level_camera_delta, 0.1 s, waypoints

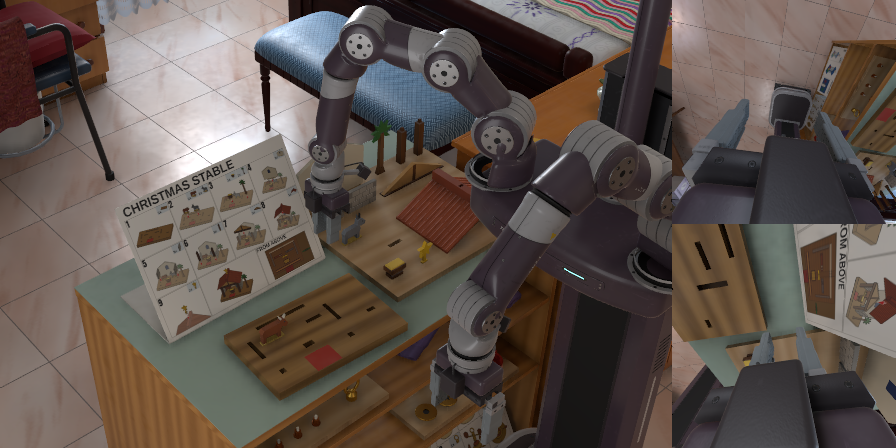R -22 1398 1756, -2 100 0, -63 -1 78, 34. L 197 1230 1090, 0 100 0, -66 0 75, 94. Base. Camera 1523, 0 62 79, 100 0 0

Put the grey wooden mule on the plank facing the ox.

R545505585501504498500 L500500499500500500500 B500500500
